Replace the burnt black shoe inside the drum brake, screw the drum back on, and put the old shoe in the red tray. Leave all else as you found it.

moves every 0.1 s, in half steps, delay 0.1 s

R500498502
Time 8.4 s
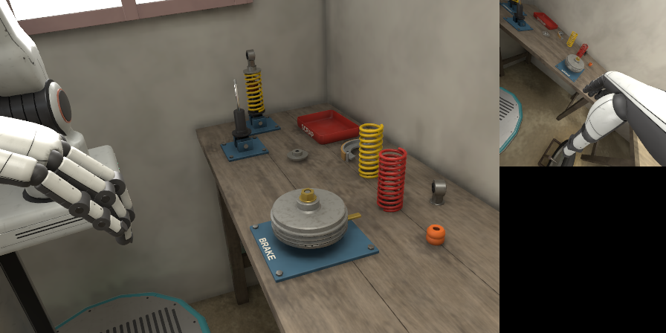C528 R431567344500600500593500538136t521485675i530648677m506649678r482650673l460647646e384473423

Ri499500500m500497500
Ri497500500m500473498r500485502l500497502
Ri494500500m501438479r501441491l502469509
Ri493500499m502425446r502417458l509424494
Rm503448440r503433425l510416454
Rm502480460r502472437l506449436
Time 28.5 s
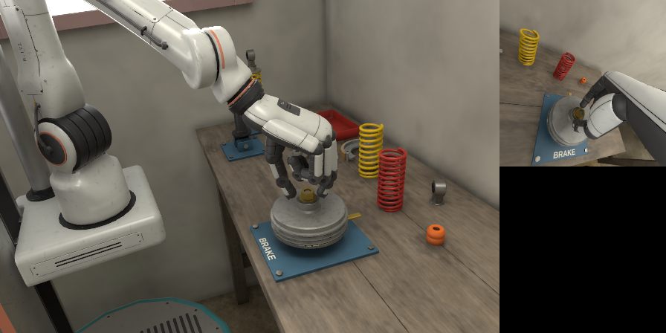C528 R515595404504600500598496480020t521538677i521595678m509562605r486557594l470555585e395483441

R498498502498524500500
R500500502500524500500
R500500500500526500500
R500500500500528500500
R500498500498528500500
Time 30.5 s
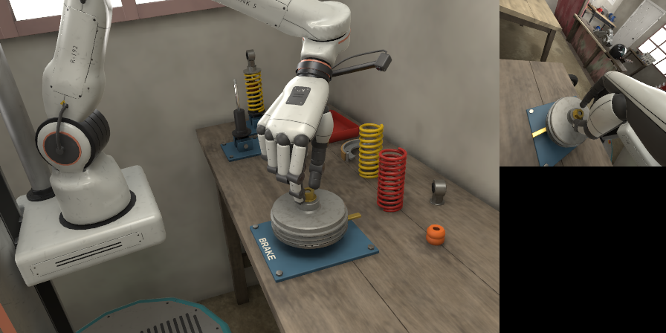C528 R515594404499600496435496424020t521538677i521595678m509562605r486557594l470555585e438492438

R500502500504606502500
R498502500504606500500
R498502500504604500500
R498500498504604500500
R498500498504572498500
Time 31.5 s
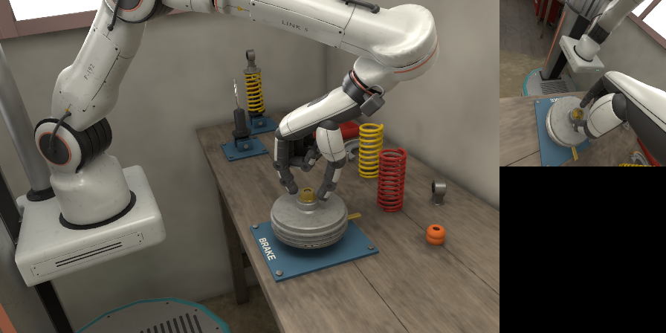C528 R515595404496600501411496546020t521538677i521595678m509562605r486557594l470555585e455505422

Rt500504500i500496500
Rt500505500i500495500
Rt500505500i500494500
Rt500504500i500494500
Rt500504500i501494500
Rt500504500i501494500
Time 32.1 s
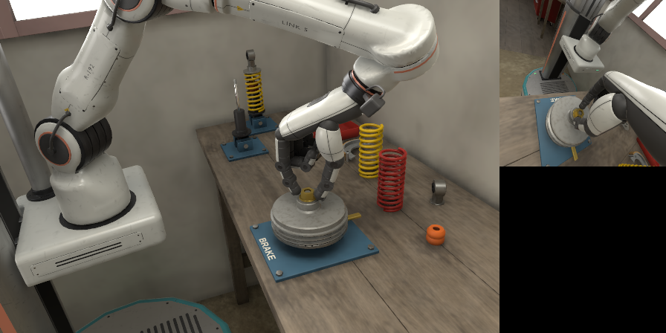C528 R515595404496600502411496546011t521544677i522589678m509562605r486557594l470555585e455505422

Rt500505500i500499500
Rt501504499i501494498m500500499r500500499
Rt501510497i502488496m500500495r500500496l501501497
Rt502515495i503483494l501501496
R498498500500486498500t501515495m500500495r500500496
R498498500500446498500t501516495i502483495m500500496r500500496l501501496
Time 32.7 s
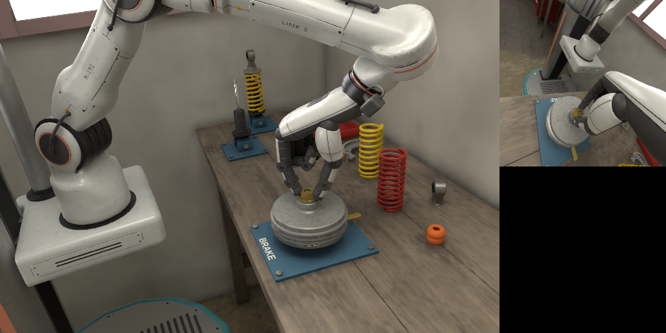C528 R515595404496600502411496546006t521547677i523585678m509563601r486558591l470556582e455505422

R498498500500410500500m500500496r500500496
R500498502498396500500m500500496r500501496l501501497
R498498502498394500500m500500496r500501496l500501497
R498498502498394500500m500500496r500501496l500501497
R500498502498396500500m500500496r500501496l500501497
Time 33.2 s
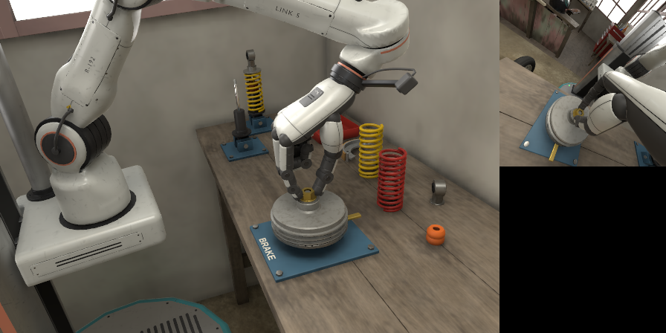C528 R515595404497600500405497470006t522547676i522585678m510563595r486558585l470558576e450500433

R498498502498392500500m500500496l500501497
R498498500498392500500m500501496r499502498
R498498500498392498500
R498498502500394498500
R498498502500400498500r500501499
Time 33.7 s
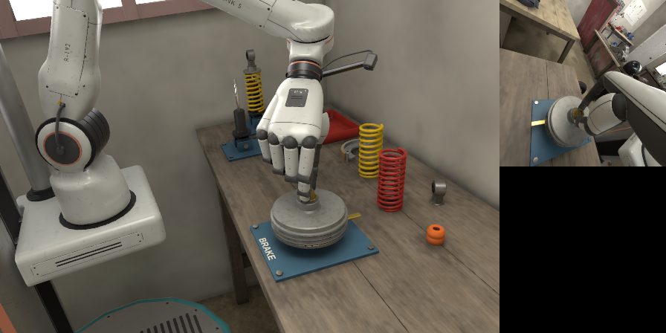C528 R515595404498600496474496403006t522547676i522585678m510564589r486560580l469559573e427488440

R498498502500402498500
R496498502500408496500
R496500502502416496500
R496500502502430498500
R498498502502450498500
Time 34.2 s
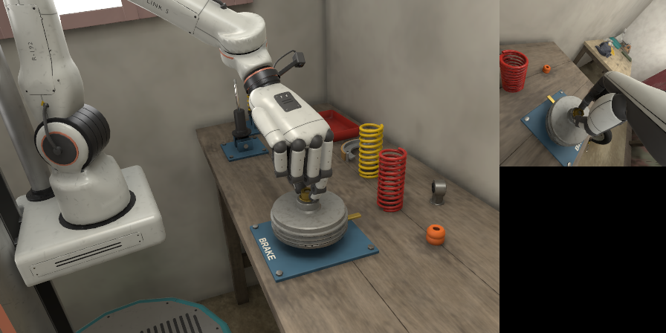C528 R515595404501600497558496419006t522547676i522585679m510564589r486561580l469559572e400483440

R498500502502466498500
R498500502502472498500
R496500502502474498500
R498500502500474498500
R498500502500474500500
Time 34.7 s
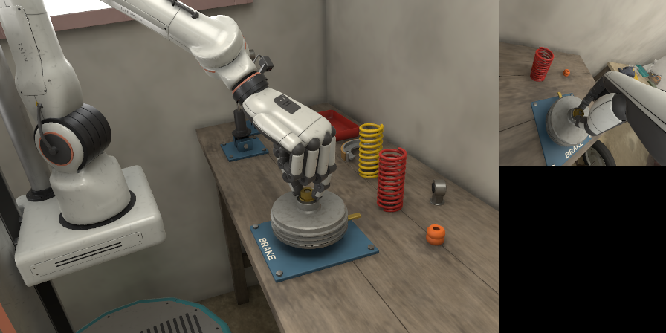C528 R515595404503600498583496445006t521548676i522585679m510564589r486561580l469559572e394483441

R498500502502474500500
R498500502502474500500
R496500502502474500500
R498500502502476500500
R498500502502476500500
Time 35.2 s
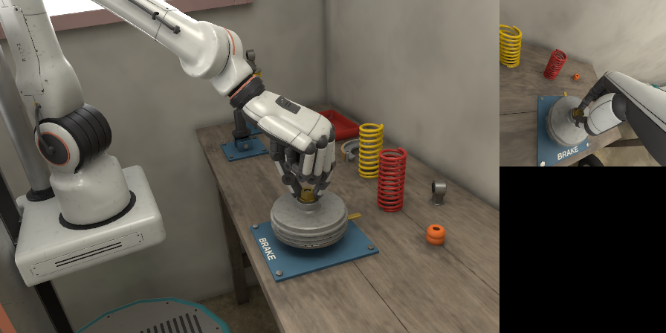C528 R515594404504600498594496467006t521548676i522585679m510564589r486561580l469559572e394483442

R496500502502476500500
R498500502502476500500
R498500502502474500500
R498500502502474500500
R498500502502474500500
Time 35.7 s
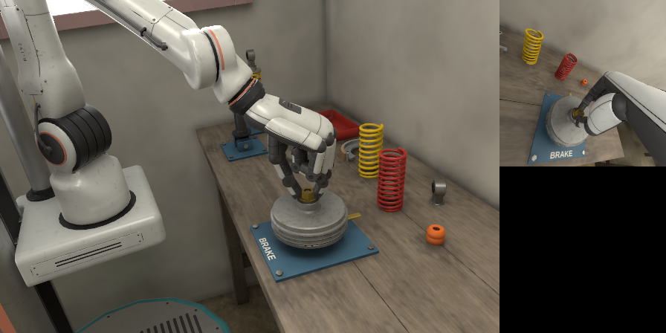C528 R515594404504600498599496490006t521548676i522585679m510564589r486561580l469559572e397483441

R498500502504464502500
R498500502502452502500
R498498500502448500500
R498498502504446500500
R498500502504432500500t501514496i503482494
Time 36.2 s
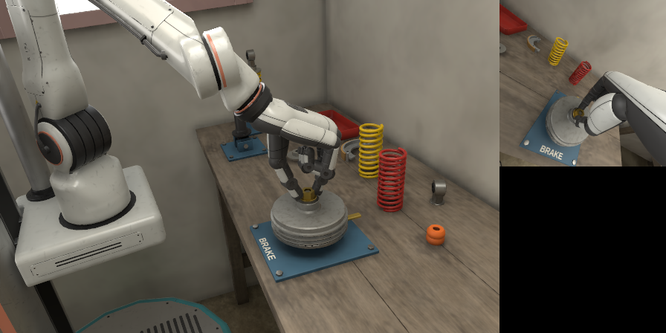C528 R515594404504600500596496528006t521548676i522585679m510564589r486561580l469559572e404483437

R500500500502416502500
R500498500502406502500
R500498500502398502500
R500498500502394502500
R500498500502396504500
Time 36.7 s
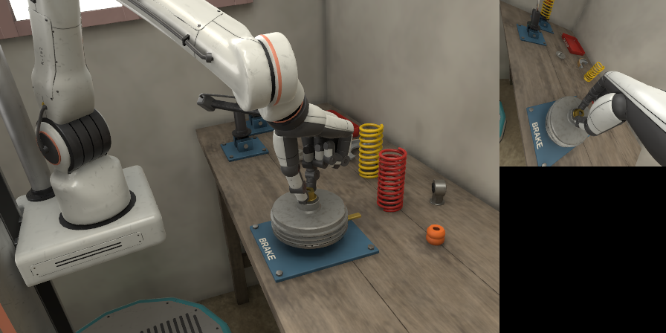C528 R515594404504600502546496588006t521547676i522584678m510564589r486561580l469559572e424489423

R500498500502426504500
hold
R500498500500494504500
hold
hold
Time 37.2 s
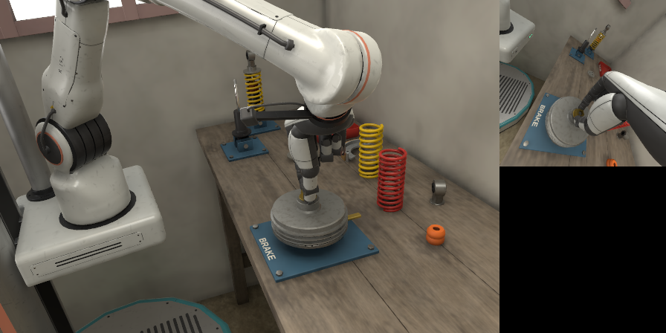C528 R515595404500600504495496600006t521547676i522584678m510564589r486561580l469559572e438496417

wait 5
Rt501510497i502489496
R500498500500502500500t500502499i500497499
Rt500499500i500501500
Rt500499500i500501500
R498498502500502498500t500498500i500501500
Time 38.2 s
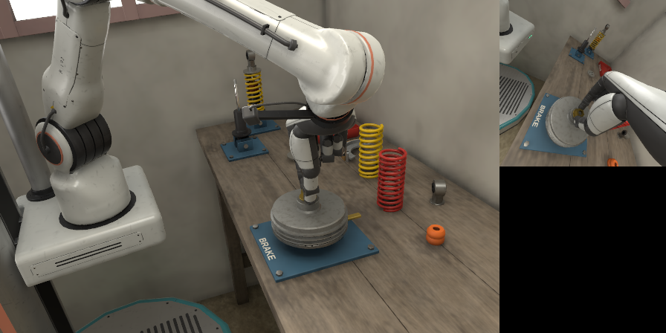C528 R515595404499600504496496600008t522546676i522586678m510564589r486561580l469559572e439496417

R498498502500510498500t500497500i500502500
R498498500498546500500t500493500i499508500m500500503r500499502l500499502
R496500500500584500500t500493500m500495506r500498506l501496504
R494496502500602498500t500496500m499499507r500498505l501498507
R494496502498606498500m499498507r500498509l501499505
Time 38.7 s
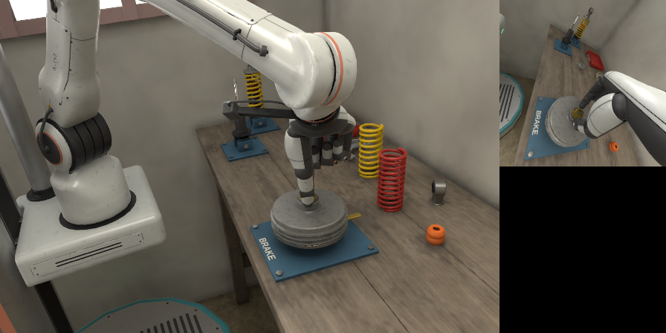C528 R516595404500600504529496596018t521539676i521593679m510562592r486559583l469557574e431492419

R496496502498600498500m499501510l500500503
R496498502498594496500r500499506l500500502
R496498502498582496500l500500502
R498498502498562496500m500501502r500500502l501500502
R498498502496554498500l501500502
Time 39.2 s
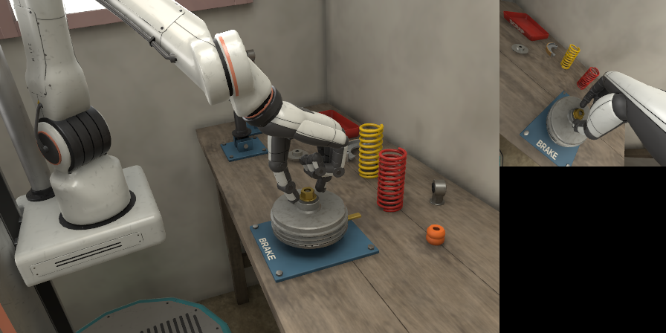C528 R515595404503600503593497537020t521538676i521596679m509561604r486557593l469556581e408484434

R498500502496550500500l500500503
R498498502498544498500m500500501l500500502
R498498502498534498500
R498498502498526500500
R500500502498524500500
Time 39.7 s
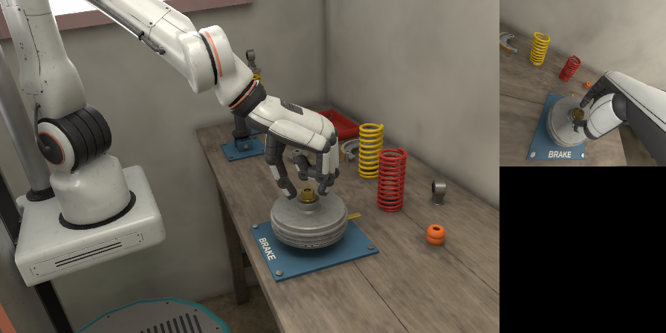C528 R515594404504600501600496494020t521538676i521596679m509562605r486557594l469556584e398483440

R500500500498524500500
R500500502498524500500
R500498500498524500500
R500498500498524500500
R500500502500526500500i500499499m499500500
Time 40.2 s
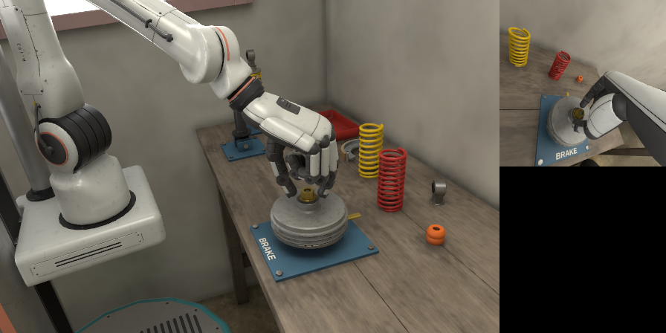C528 R515594404504600499596496471020t521538676i521596679m509562605r486557594l469556584e394483442

R500500502500528500500
R500500500500528500500
R500498500498528500500i500501500
R500500500498528500500
R500500500500526500500
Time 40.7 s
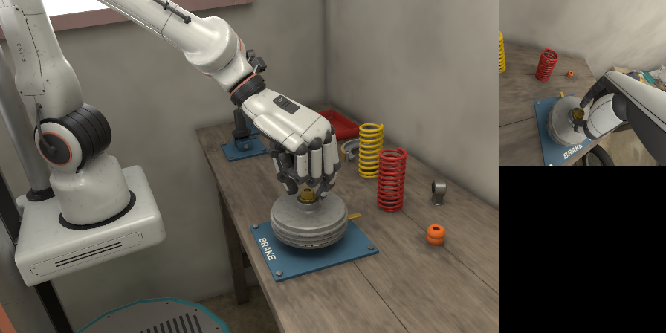C528 R515594404504600498585496448019t521538676i522594678m508562605r486557594l469556584e394483441

R500500500500528502500i500501500
R500498500498528502500m499500500
R500498500498542500500
R500500500500566500500
R502500500500582502500i501500500m499500500
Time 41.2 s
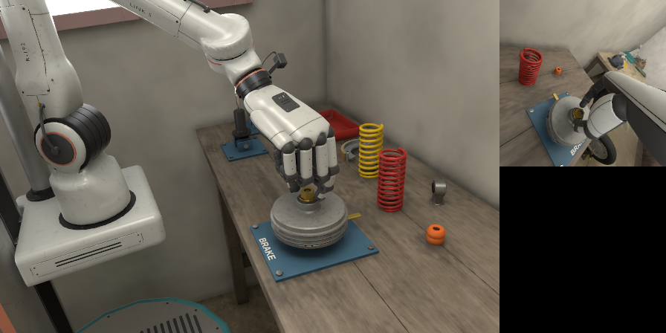C528 R515594404503600497565496424020t521538676i523595678m508562605r486557594l469556584e397483440

R502500500498590502500
R502502500498594502500m499500500
R500502502500600502500
R500502502502604504500i501500500
R500502502502604504500
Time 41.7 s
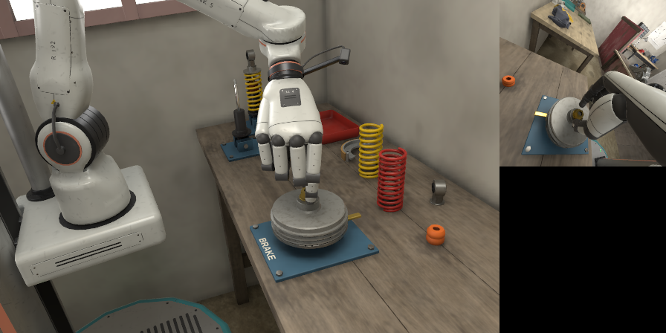C528 R515594404501600495484496401020t521538676i524595678m507562605r486557594l469556584e422486440

R502504500502604502500
R500504500502606502500i499500500
R498504500504606502500
R500502500504606502500
R500502500504608500500
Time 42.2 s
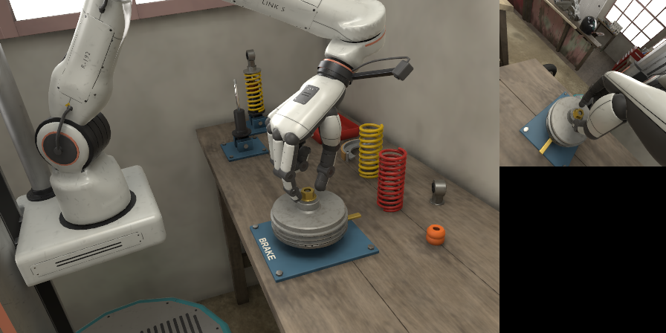C528 R515594404497600497409496459020t521538676i525595678m507562605r486557594l469556584e448498435

R498502498504606500500m499500500
R498500498504600498500
R498498500504566498500
R498496500504524498500i500501500
Rm499500500
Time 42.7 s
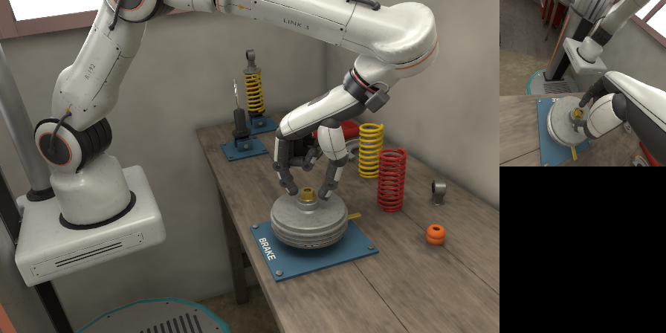C528 R516594404496600500411496544019t521538676i525595678m506562605r486557594l469556584e455505423

Ri501500500
Rt500502500i500501500
Rt500505500i500498500m499500500
Ri500499500
Rt500504500i500499500m499500500
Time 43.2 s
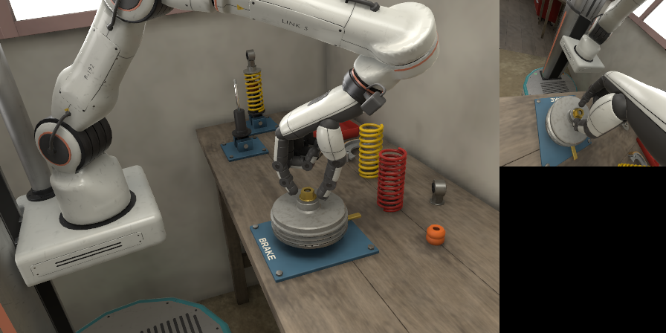C528 R516594404496600502411496545016t522541676i526594678m505562605r486557594l469556584e455505422

Rt500504500i500499500
Rm499500500
Rt499504500i500499500
Ri500499500m499500500
Rt500504500m499500500
Rt500499500i500499500m498500500
Rt500502499i501501499
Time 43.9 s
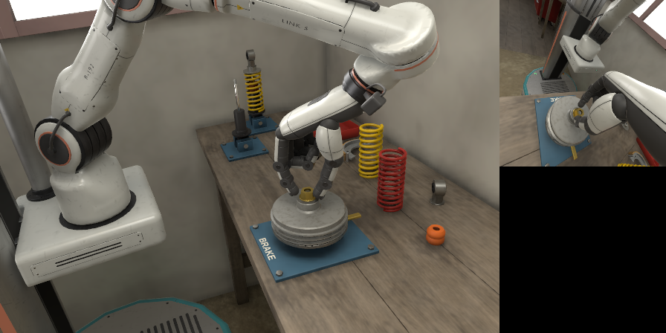C528 R516594404497600502411496545009t521547677i527593678m504561605r486557594l469556584e455505422

Rt501508497i502496498m499500497r500501497l501500498
Rt501514496i502490497m499499495r500500496l501501496
Rt502515496i502489497m499499495r500500496
R496498502i500492498m501499495r500500496l501501496
Ri498493498m502500495r500500496l501501497
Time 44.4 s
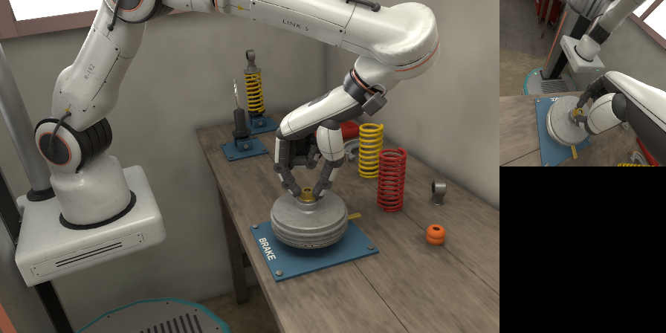C528 R516594404497600502411496545003t521550676i531587676m502560600r486557589l470557580e455505422

R496498502500496500500i496494498m503500495r500501496l500501497
R496498502500460500500m503500496r500501496l500501497
R496498504500418500500i497493498m502500496r499501496l500501497
R496498504500398500500m502501496r499501496l500501497
R496498504498394500500t501513496l500501497
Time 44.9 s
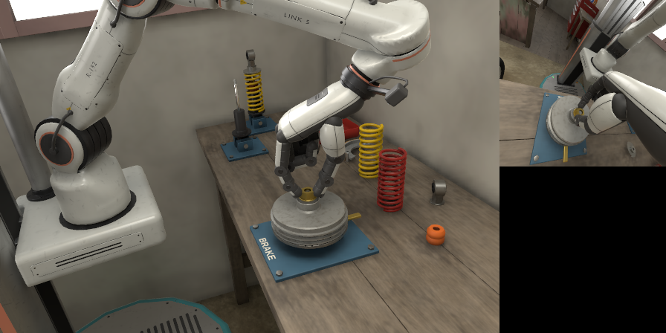C528 R516594404497600501400497507004t522550676i526588676m507561593r486558583l470559575e455504426

R496498504498392502500i499492498m501502498r500502498
R494498502498394502500t500513496r500502498
R494498502498392500500m501502498
R494498500498392500500i501492498
R494498500498392500500t499513496i500492498
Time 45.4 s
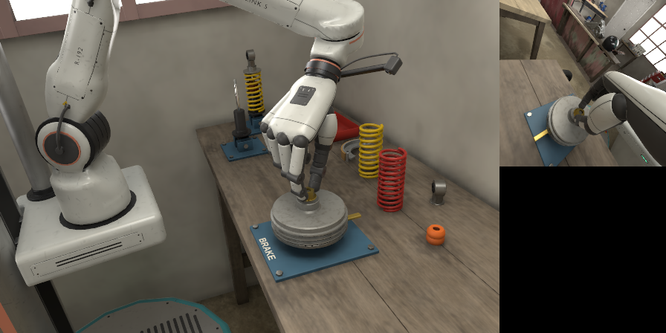C528 R516594404498600498441497419005t522550676i524588676m508564589r486560580l469560572e440493438

R494498500498396498500t498513496
R494498498500398498500
R494498498500400500500
R494498498500408498500
R494500498500416496500t498513496i501492498
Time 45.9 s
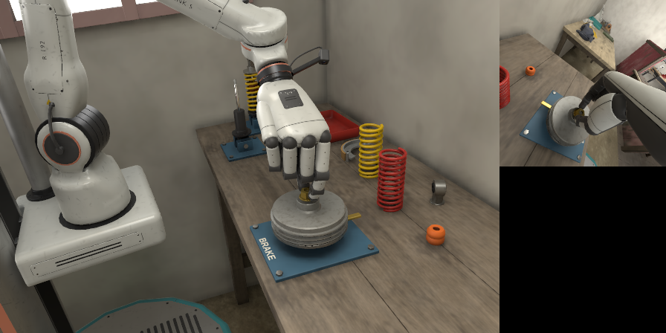C528 R516594404500600497533497406005t520549676i523588676m509564588r486560580l469560572e411484440

R496500498500422498500
R496500496500442498500
R498500496500462496500t499514496i501490497
R498498496500470498500
R498500496500472498500
